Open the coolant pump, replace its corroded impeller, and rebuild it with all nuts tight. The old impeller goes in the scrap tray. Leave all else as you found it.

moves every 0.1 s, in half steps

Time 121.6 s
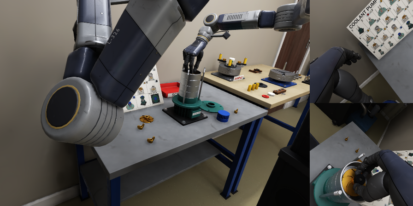C525 R546561481500600500433500425016t516532624i525562625m506564625r490543556l478541551e623496460 L456537401500600500541500409096t515512623i521394624m504394625r487393622l472396602e474536319

R499498498500392500500t501523491i497485495m500487495e370474515
R499498498499422498500t500511497i498493498m500494498
R501498497499466498500t500500499i500501500m500501500
R501498497500490500500t500499500i500502500m500502500
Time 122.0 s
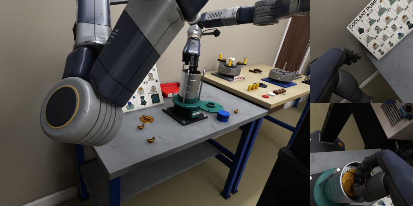C525 R546561481500600500482500402018t516531624i525563625m506564625r490543556l478541551e605493462 L456537401500600500541500409096t515512623i521394624m504394625r487393622l472396602e474536319

Rt499498500i500503500m500503500
R502498499499530498500t499497500i500503500m500503500
R502500499499576498500t499497500i500503500m500503500e578510498
R505498497500602500500m500501500e615508492
